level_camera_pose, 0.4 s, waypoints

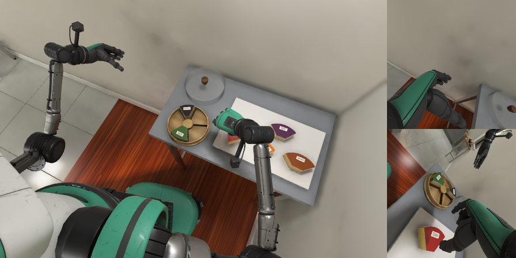R 83 716 297, 18 93 30, -85 0 53, 51, tips 15 2 124, 15 92 126, 7 43 74, -10 41 66, -22 39 59. L -330 636 561, 74 68 -4, 24 -31 -92, 96, tips 15 12 123, 21 -106 124, 4 -106 125, -13 -107 122, -28 -104 102. Base. Camera 819, -6 92 38, 100 6 0
R521679324518593530415500553051t500500500i500500500m500500500r500500500l500500500 L418659390574568496524469408096t500500500i500500500m500500500r500500500l500500500 B500500500

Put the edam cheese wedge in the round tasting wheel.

R528682323517589543407500538051m500500499
